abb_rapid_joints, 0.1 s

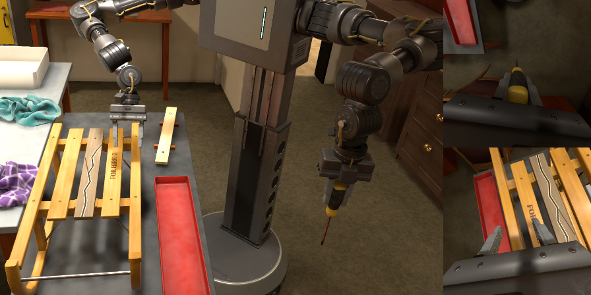R joints 69 40 -95 114 -42 -36 -77, 518 -135 1006, 43 38 -82, 66 -75 0, 63. L joints 112 60 -122 87 -78 11 147, 502 527 1136, 0 0 -100, -53 85 0, 29. Torso joints 916. Base. Camera 1308 718 1744, -71 -45 -54, -58 81 8
T_ROB_R: MoveAbsJ [68.7,39.9,-95.0,114.1,-42.1,-36.1,-77.4], vmax, fine, tool0;
T_ROB_R: g_MoveTo 63.5;
T_ROB_L: MoveAbsJ [111.6,59.9,-122.0,87.1,-77.6,11.3,147.3], vmax, fine, tool0;
T_ROB_L: g_MoveTo 28.8;
Set_torso [915.8];
Set_base [0.0,0.0,0.0];

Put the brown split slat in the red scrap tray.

T_ROB_R: MoveAbsJ [72.1,41.6,-92.8,106.5,-42.9,-25.7,-83.0], vmax, fine, tool0;
T_ROB_L: MoveAbsJ [111.6,59.9,-121.9,87.2,-77.7,11.3,147.3], vmax, fine, tool0;
T_ROB_L: g_MoveTo 0.2;
